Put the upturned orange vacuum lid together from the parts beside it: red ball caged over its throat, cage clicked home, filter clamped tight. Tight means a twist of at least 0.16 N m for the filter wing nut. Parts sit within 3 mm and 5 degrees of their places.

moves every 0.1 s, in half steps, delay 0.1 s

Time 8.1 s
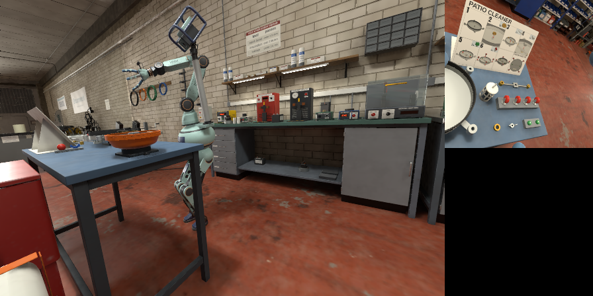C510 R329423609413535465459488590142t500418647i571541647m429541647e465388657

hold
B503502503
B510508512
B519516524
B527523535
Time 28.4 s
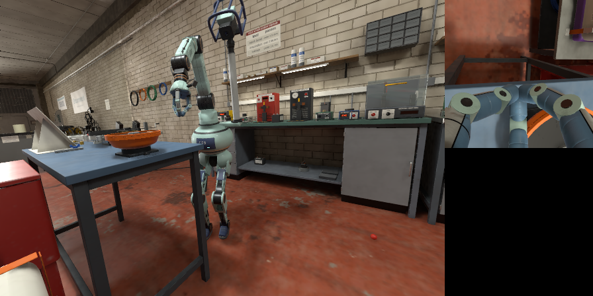C510 R458495457498593463412482457000t500492647i506503647m493503647e467391553

B488538537
B487539538
B487538537
B488538536
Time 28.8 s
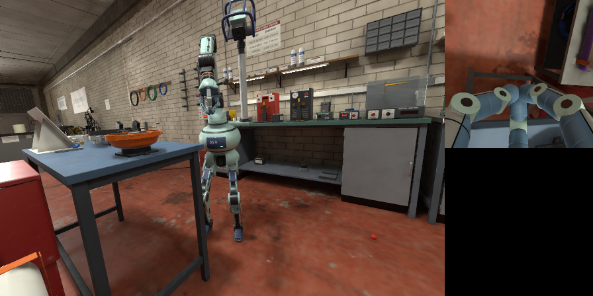C510 R492495457503593464417482447000t500492647i506503647m493503647e490391554

B488537536
B488536535
Rm505497497 B489536534
B490534532
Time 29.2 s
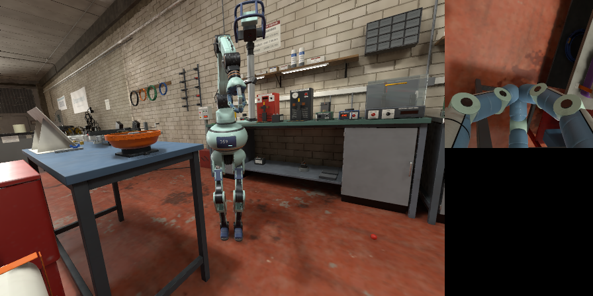C510 R524495462507593464424482438000t500492647i506503647m493503647e511391557

B489533532
B489532531
B490530529
B492528527
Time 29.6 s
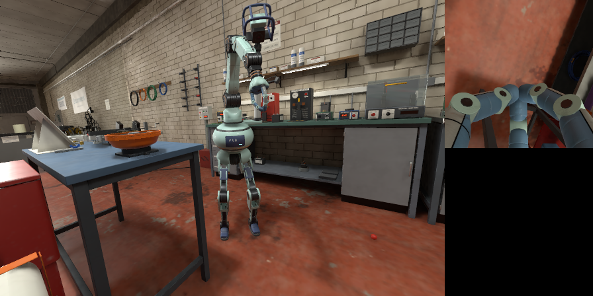C510 R552495468510593465430482431000t500492647i506503647m493503647e530391562

B492526525
B493524523
B493522521
B494520519
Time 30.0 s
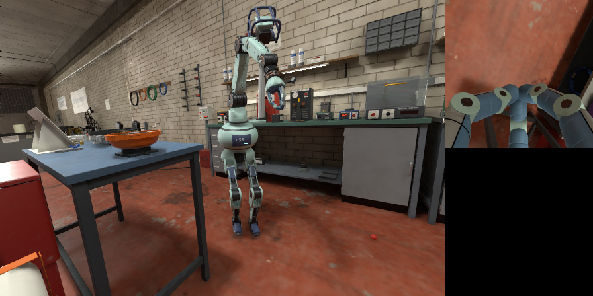C510 R574495475513593466435482426000t500492647i506503647m493503647e544391567

B495518517
B495515515
B496512512
B497510509
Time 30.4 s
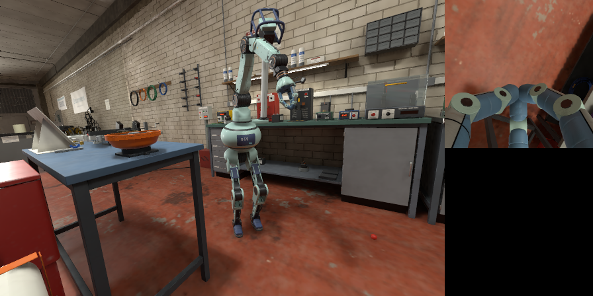C510 R588495481515593466440482422000t500492647i506503647m493503647e554391571

B498507507
B499505504
Ri496497497
Rt500504498 B500501502
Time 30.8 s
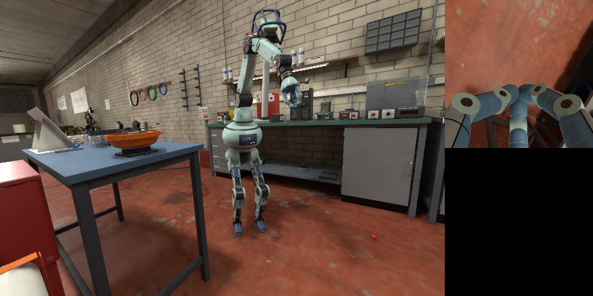C510 R594495484515593467441482421000t500492647i506503647m493503647e558391573

B502503504
B504507507
B506510510
B508513513
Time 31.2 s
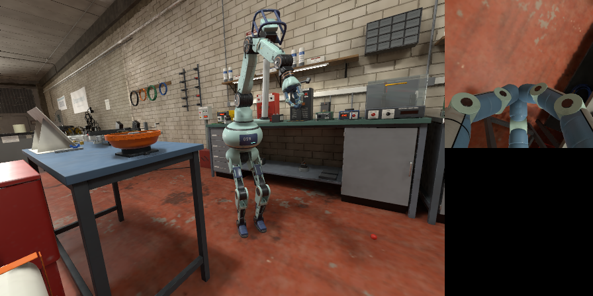C510 R597495484516593467442482420000t500492646i507503647m493503647e560391572

B510515516
B511518519
B513521522
B514523524
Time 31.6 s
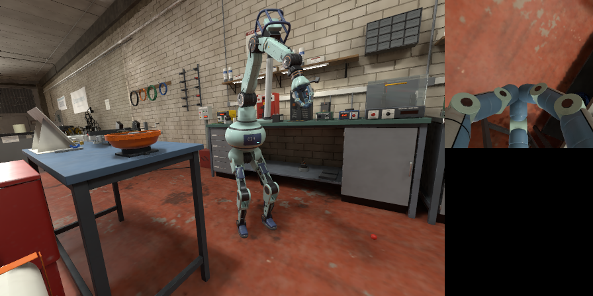C510 R612495484518593468447482417000t500492646i507503647m493503647e572391570

B515525527
B517527529
B519530532
B519532533
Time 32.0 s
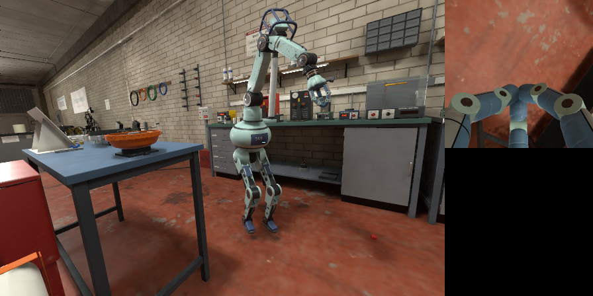C510 R632495485520593469453482414000t500492646i507503647m493503647e584391568

B520534535
B521535537
B521536538
B522538540
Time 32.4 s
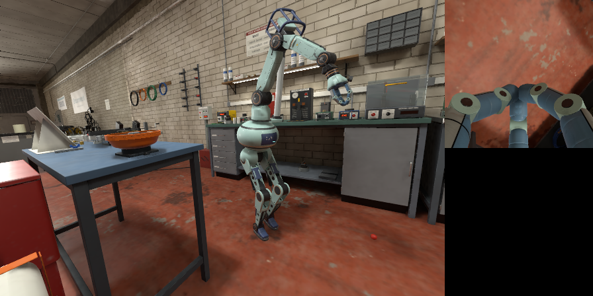C510 R661495490523593472462482409000t500492646i507503647m493503647e604391567

B523539540
B524539540
B524540542
B523540542
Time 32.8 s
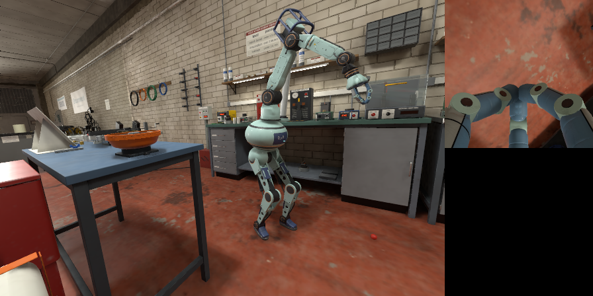C510 R694495499526593475474482405000t500492646i507503647m493503647e628391569

B524541542
B524540542
B523539541
B522538540
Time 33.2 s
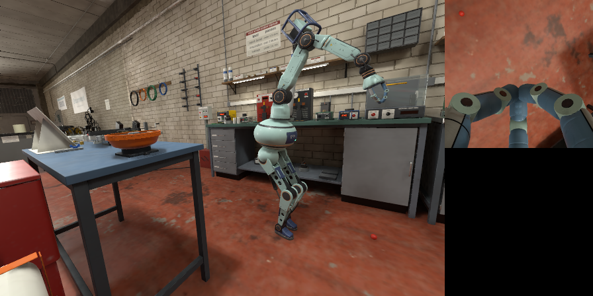C510 R727495513529593478486482403000t500492646i507503647m493503647e652391574

B522538540
B522537539
B522536538
B521534535
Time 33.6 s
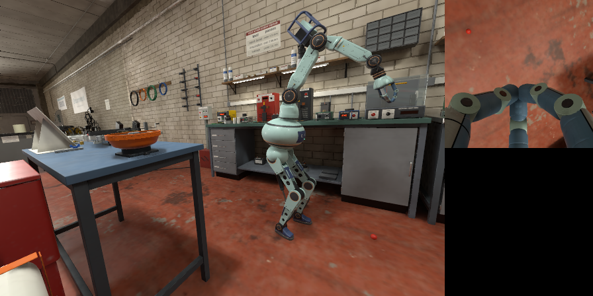C510 R756495530532593482498482402000t500492646i507503647m493503647e674391581

B519532533
B518530532
B517528530
B516526527
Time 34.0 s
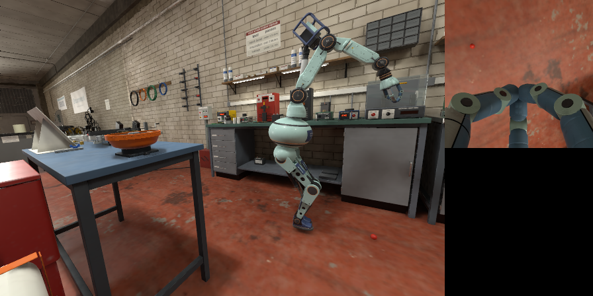C510 R779495548534593485509482402000t500492646i507503647m493503647e692391590

B515524525
B513521522
B511518520
B510516517
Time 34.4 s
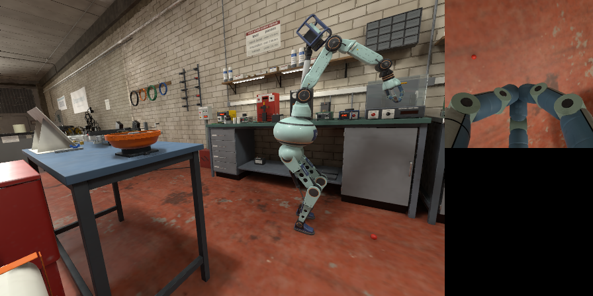C510 R795495562535593488516482403000t500492646i507503647m493503647e705391597

B508513514
B506510511
B505507508
B503505505
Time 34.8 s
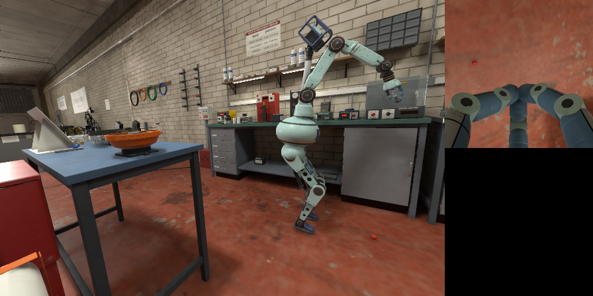C510 R803495571535593490521482404000t500492646i507503647m493503647e712391602

Ri495497497
hold
hold
hold
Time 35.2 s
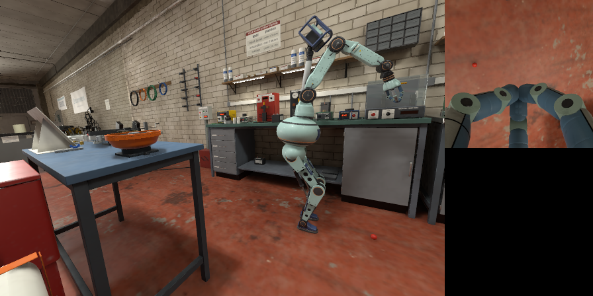C510 R805495573535593490522482404000t500492646i507503647m493503647e714391603

hold
hold
Rm504497497
hold
hold
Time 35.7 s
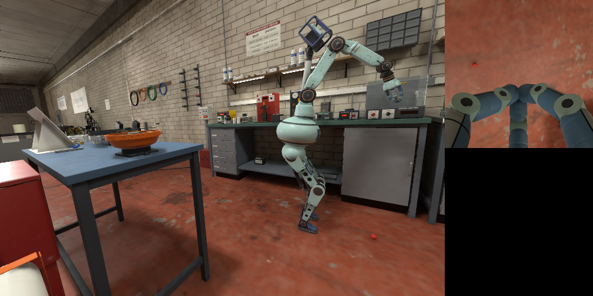C510 R805495572535593490522482404000t500492646i506503647m493503646e714391603

hold
R500506500
R498516501m504497498e500516500
R498526501e496530501
R498534501e496542501
R498536501500500500500e496544501
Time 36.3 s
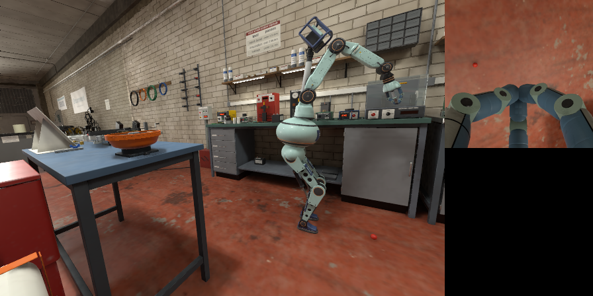C510 R805499572535593490522482404000t500492646i506503647m493503647e714394603

R500544500e500546500
R502548499e502544499
R502546499e502544499
R500540500e500542500
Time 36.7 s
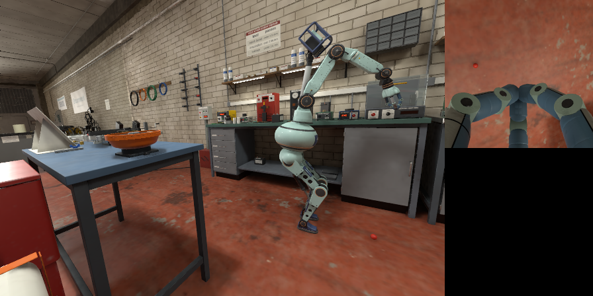C510 R804509573535593490522482404000t500492646i506503647m493503647e714404603

R500538500e498540501
R502538499e500540500
R502544499t500503498e502542499
R500544500e502540499
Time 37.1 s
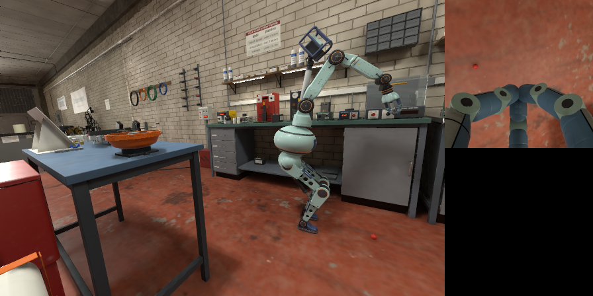C510 R805519572535593490522482404000t500492646i506503647m493503647e714416602

R500540500e500538500
R500538500e500538500
R502538499e500538500
R502540499m505497498e501540498
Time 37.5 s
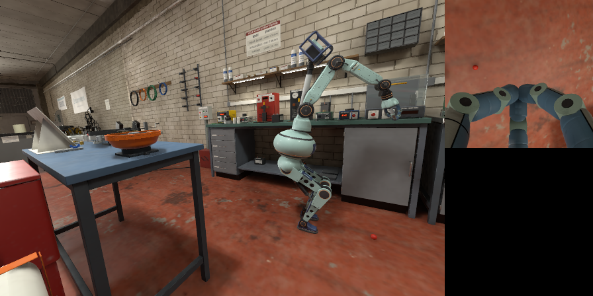C510 R805527572535593490522482404000t500492646i506503647m493503647e714422602

R502546499e501542498
R500542500e499542498
R500540500e499540498
R500542500e501540498
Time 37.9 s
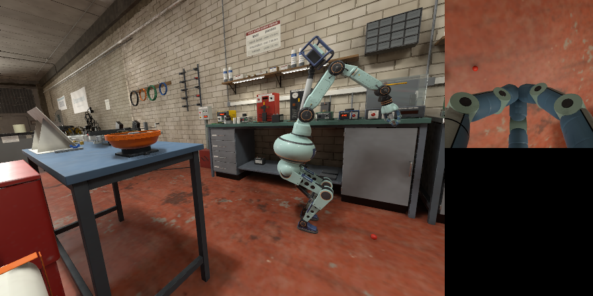C510 R805536572535593490522482404000t500492646i506503647m493503647e714431602

R502542499e501540498
R502538499e499540498
R500542500e499542498
R500540500e498540499
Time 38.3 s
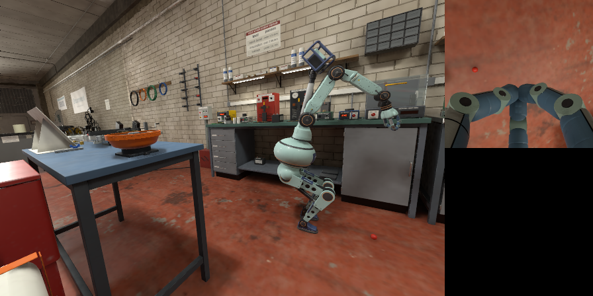C510 R805545572535593490522482404000t500492646i506503647m493503647e714440601

R500538500e498538499
R500536500e498536499
R498536501e499536498
R498534501e498532499
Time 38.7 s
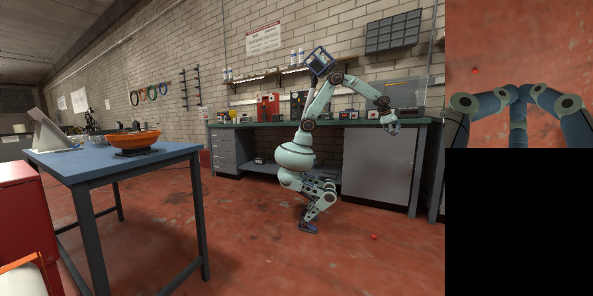C510 R805554572535593490522482404000t500492646i506503647m493503647e714449601

R500528500e498530499
R500518500e498520501
R498510501
hold
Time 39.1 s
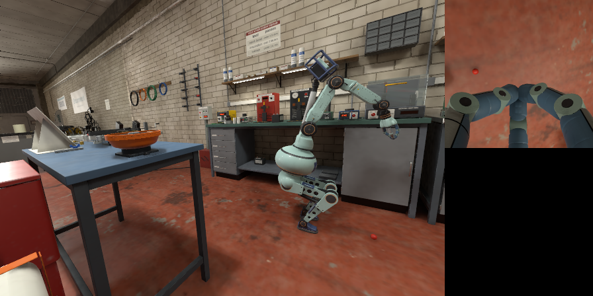C510 R805560572535593490522482404000t500492646i506503647m493503647e714455601

hold
hold
R500520500i496498498
R500544500t500496500i503502500m496502499
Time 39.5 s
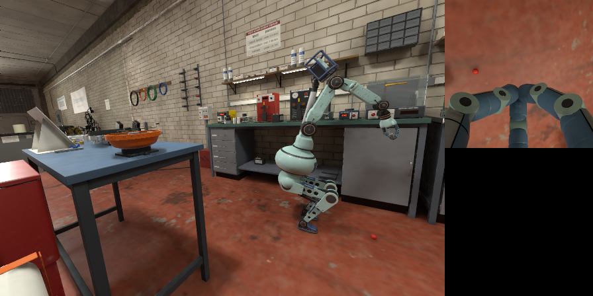C510 R805560572535593490522482404000t500492646i506503647m493503647e714455601

R500570500t500481501i518510501m482510501
R500588500t500471500i526516500m473516500
R498600499499502498500t500475500i524514500
R495608495
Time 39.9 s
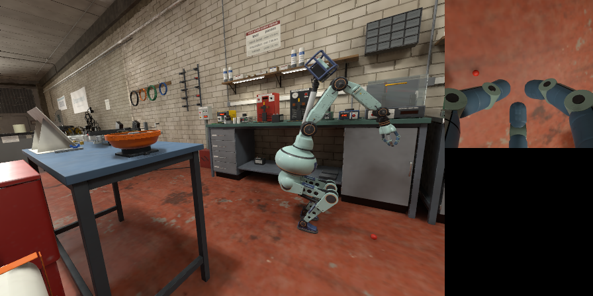C510 R805574573535593490522482404029t500476647i519510647m481510647e721459598

R491612492
R488612489498502501500t500499500i502501500m498501500
R486608487498504501500
R484608488499504498500t500501500i499500500m501500500
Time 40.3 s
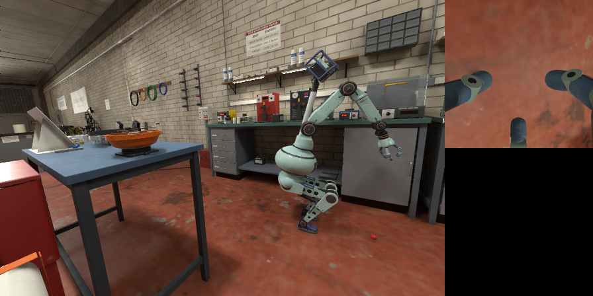C510 R803598571535593489520482404061t500462646i533519647m467519647e733470593

R481610485499504498500
R481608483498504501500
R478608481498504501500
R476608480498504499500
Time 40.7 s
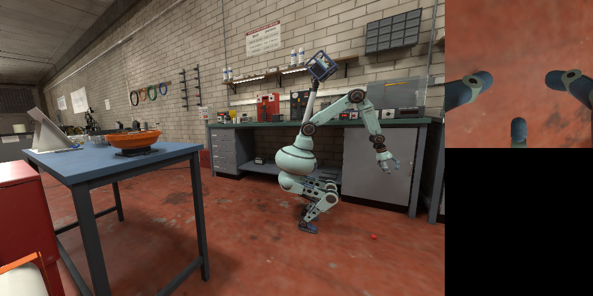C510 R800622568535593488517481403059t500463646i533519647m467519647e745485587

R474604482498504499500
R472606483498506501500
R472604481498506501500
R470604483498504501500
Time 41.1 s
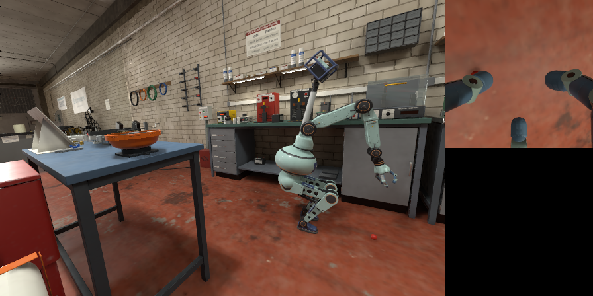C510 R794648563534593485513480403059t500463646i533519647m467519647e755508579

R468606484498504501500
R468602484498504499500
R468602488498504499500
R466602491498504501500
